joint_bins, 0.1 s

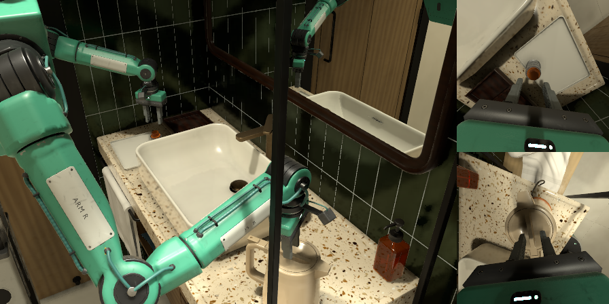R joints 15 37 -9 98 39 -100 66, 554 -420 1030, 10 1 -100, -80 -60 -9, 31. L joints 17 65 -41 97 61 -73 -109, 474 480 964, 0 1 -100, -72 69 0, 44. Torso joints 898. Base. Camera 138 -1040 1746, 33 78 -52, 91 -41 -3

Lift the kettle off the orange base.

107 128 139 142 126 150 126 78 128 128 128 127 128 128 128 101 128 128 128 128
